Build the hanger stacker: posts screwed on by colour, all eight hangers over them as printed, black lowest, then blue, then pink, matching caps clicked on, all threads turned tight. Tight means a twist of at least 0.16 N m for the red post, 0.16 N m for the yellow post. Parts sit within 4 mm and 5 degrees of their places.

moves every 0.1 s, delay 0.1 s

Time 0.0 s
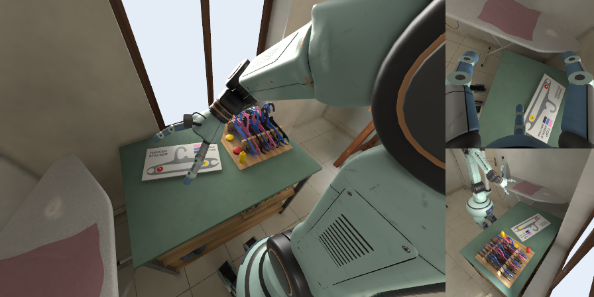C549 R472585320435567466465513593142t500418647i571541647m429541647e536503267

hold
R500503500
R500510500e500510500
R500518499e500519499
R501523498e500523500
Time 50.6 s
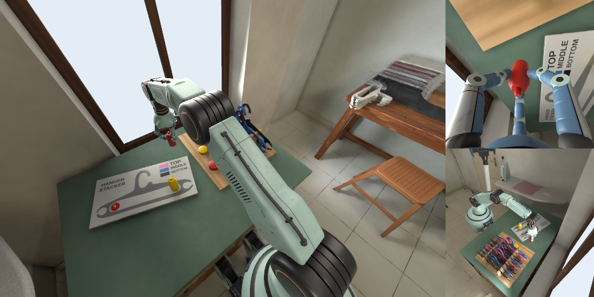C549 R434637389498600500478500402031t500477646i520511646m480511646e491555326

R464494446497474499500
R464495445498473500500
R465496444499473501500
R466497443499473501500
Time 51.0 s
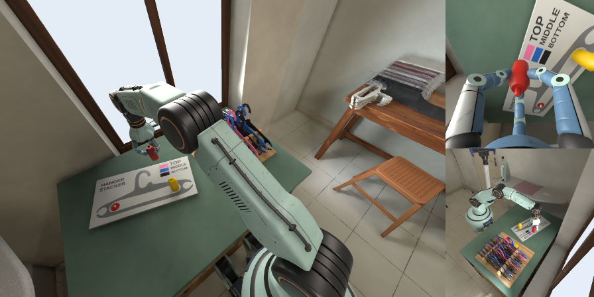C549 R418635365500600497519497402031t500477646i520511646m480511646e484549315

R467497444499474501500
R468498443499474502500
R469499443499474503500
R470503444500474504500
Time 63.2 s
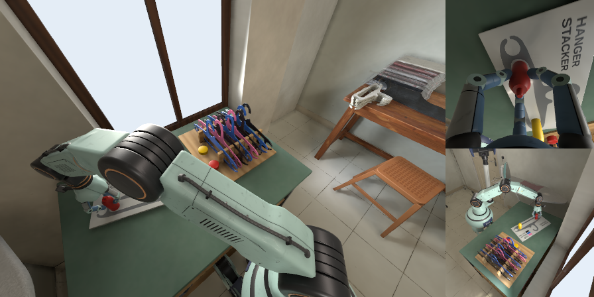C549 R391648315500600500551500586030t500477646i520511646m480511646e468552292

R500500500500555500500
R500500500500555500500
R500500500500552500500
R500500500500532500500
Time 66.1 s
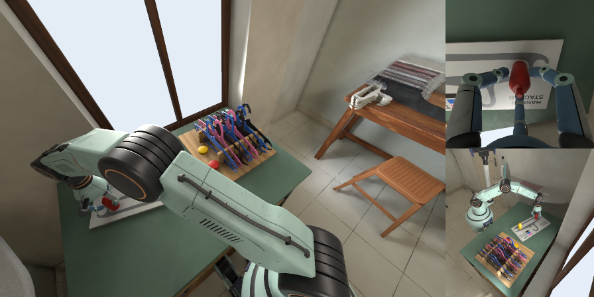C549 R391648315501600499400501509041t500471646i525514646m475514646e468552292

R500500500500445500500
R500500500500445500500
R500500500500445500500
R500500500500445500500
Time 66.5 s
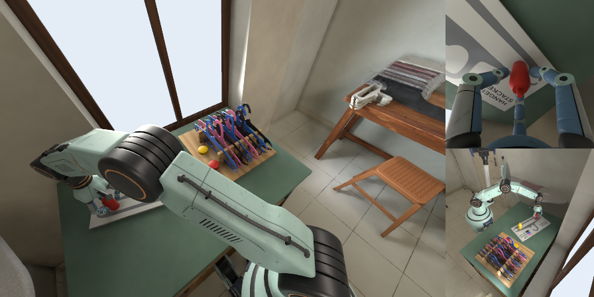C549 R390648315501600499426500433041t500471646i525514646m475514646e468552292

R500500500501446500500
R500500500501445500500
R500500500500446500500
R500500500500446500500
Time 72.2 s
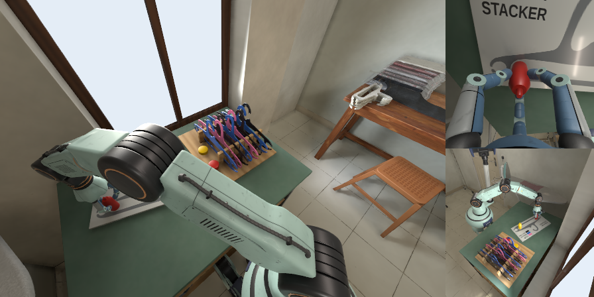C549 R391648315500600500600500493031t500476646i520511646m479511647e468552292

R500499499500488500500t500496500i503502500m497502500
R500500500500472500500
R500500500500455500500t500499500
R500500500500447500500i502501500m498501500
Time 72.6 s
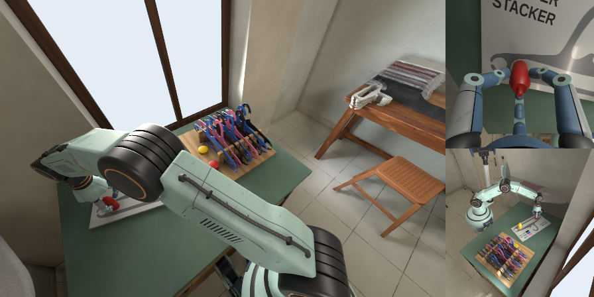C549 R391648315500600500599500517038t500473646i523513646m476513647e468551292

R500500500500445500500t500499500m499501500
R500500500500446500500
R500500500500446500500
R500500501500445500500i501500500
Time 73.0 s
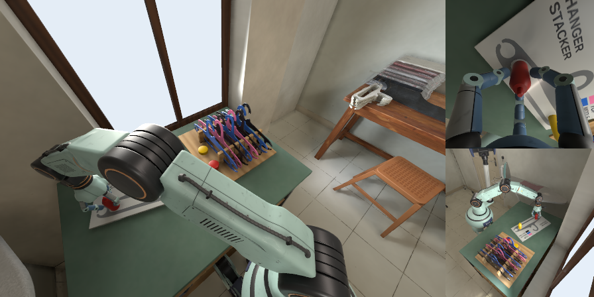C549 R391648314500600500556500583041t500472646i524514646m475514647e468552292

R500500501500444501500
R500500500500445501500
R500500500500445500500
R500500500500445500500
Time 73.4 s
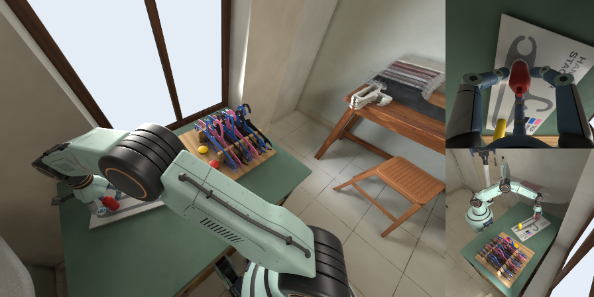C549 R391648315500600499477501597042t500471646i525514647m475514647e468551292

R500500500500446500500
R500500500501445500500
R500500500501445500500
R500500500500445500500
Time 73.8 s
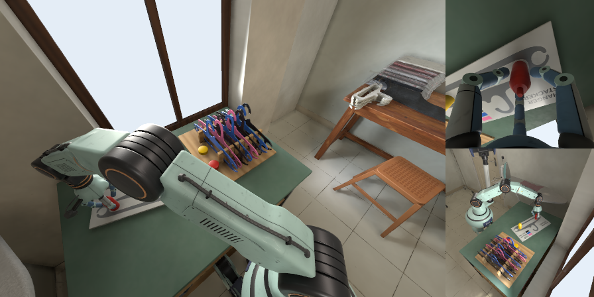C549 R391648315500600499413501549042t500471646i525514647m475514647e468552292

R500500500500445500500
R500500500500445500500
R500500500500445500500
R500500500500445500500
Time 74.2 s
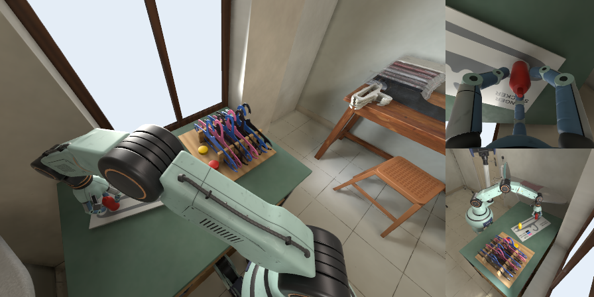C549 R391648315501600499405500468042t500471646i525514647m475514647e468552292

R500500500500445500500
R500500500501445500500
R500500500501446500500
R500500499500445500500
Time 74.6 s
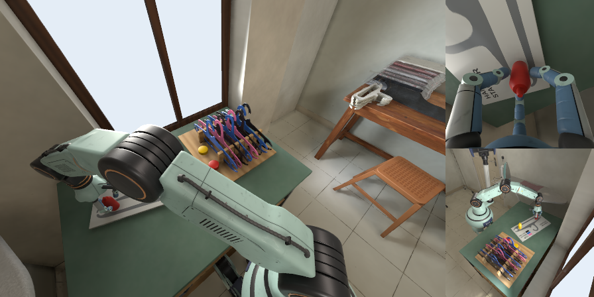C549 R391648315501600500459500409042t500471646i525514647m475514647e468552292

R500500500500445500500
R500500500500445500500
R500500500500445500500
R500500500500446500500
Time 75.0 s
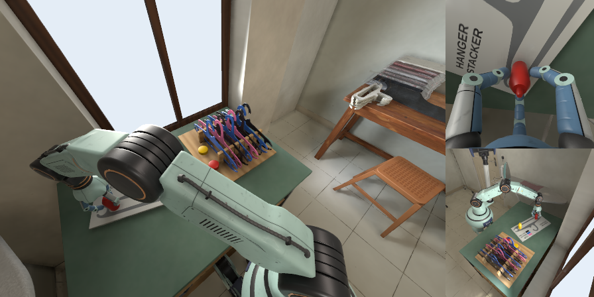C549 R391648315501600500540500409042t500471646i525514647m475514647e468552292

R500500500500450501500
R500500500500468501500
hold
hold
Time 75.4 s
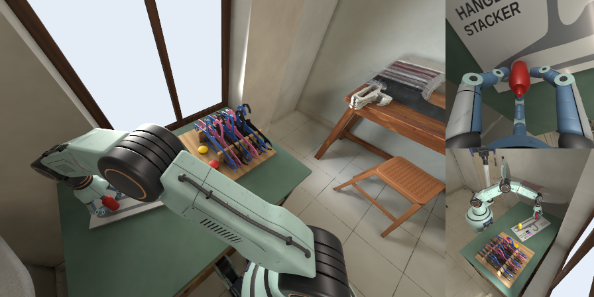C549 R391648315500600500589500454042t500471646i525514647m475514647e468551292

hold
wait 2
R500501500
hold
hold
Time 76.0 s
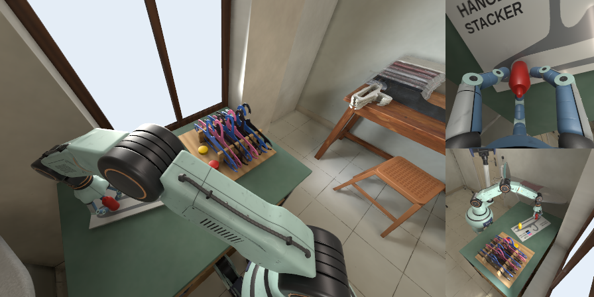C549 R391648315500600500589500455042t500471646i525514647m475514647e468551292

hold
R500500500500501500500t500504501i496498500m505497500
R500500500500503500500
R500500500500503500500t500505500i496498500m505497500
R500500500500507500500t500506500i496498500
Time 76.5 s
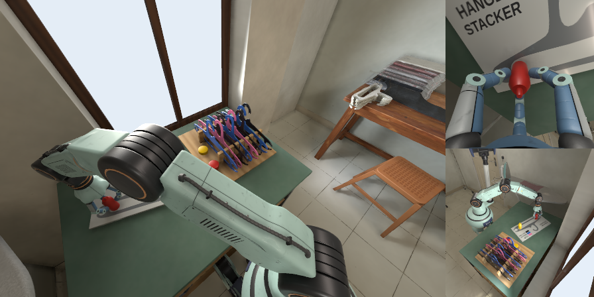C549 R391648315500600500588500453035t500475647i522513647m478512647e468552292

R500500500500525500500t500501499i496497500m501500499
R500500500500544500500t500503499i496498499m505497498
R500500500500553499500t500508497i491495496m511493495
R500500500500555499500t500513495i485493493m516489492
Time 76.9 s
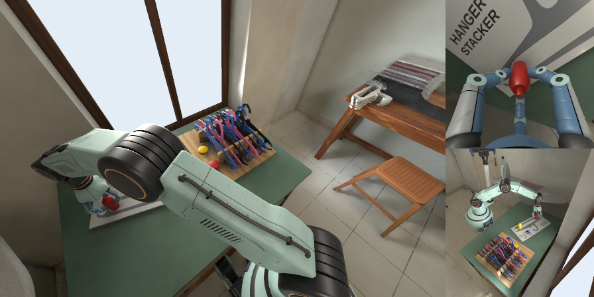C549 R391648315500600500557500418033t500476647i521511647m479513647e468552292

R500500500500555500500t500513494i485493492m516489491
R500500500500555500500m516489492
R500500500499556500500t500512495
R500499500500556500500m515489492
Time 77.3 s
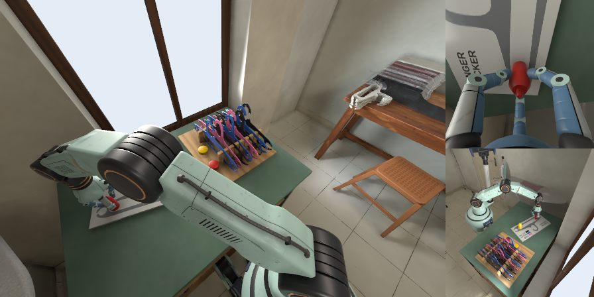C549 R391649315501600500479500402030t500477646i520511646m480512647e468552292

R500499500500556500500m515488492
R500499500500556500500
R500499500500555500500
R500499500500555500500
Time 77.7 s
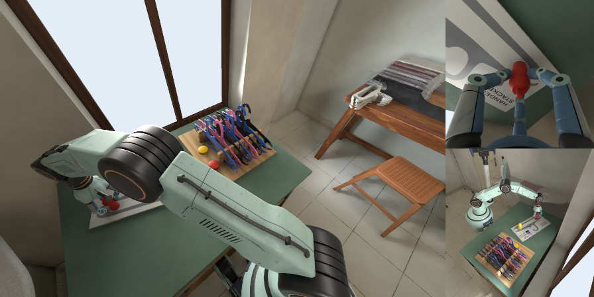C549 R391649315501600500413501451030t500477646i520511646m480512647e468552292

R500499500499556500500
R500499500499555500500i485494493
R500500500500554500500
R501500500500555500500
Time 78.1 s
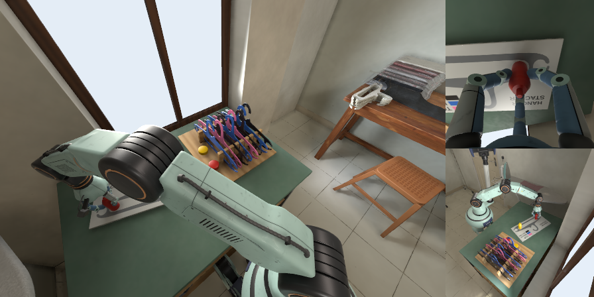C549 R391649315501600499405501532030t500477646i520511646m480512647e468553292

R501499500500555500500
R500499500500555500500
R500499500500555500500
R500499500500555500500
